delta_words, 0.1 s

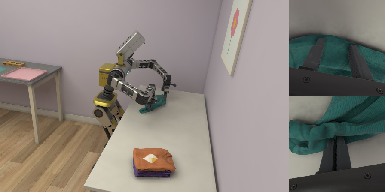R 123 940 1780, 0 100 0, 78 0 62, 3. L 278 935 2042, 0 100 0, 2 0 -100, 42. Base. Camera 1735, 3 41 91, 100 -8 0

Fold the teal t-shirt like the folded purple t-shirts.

R down 3 tipaway 0 open 3 L down 2 B500500500
